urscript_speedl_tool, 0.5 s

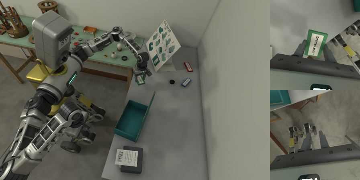R -211 708 274, 0 100 0, -25 0 -97, 26. L 93 804 729, -1 100 1, -93 0 -37, 53. Base. Camera 907, 6 79 61, 100 -7 0

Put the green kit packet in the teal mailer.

speedl(in_tool([0.000, 0.000, 0.000, 0.00, 0.00, 0.00]), a=5) # right
rq_move(194) # right
speedl(in_tool([0.228, 0.136, -0.027, 0.01, 0.00, 0.68]), a=5) # left
rq_move(146) # left
set_base([0.000, 0.000, 0.000])
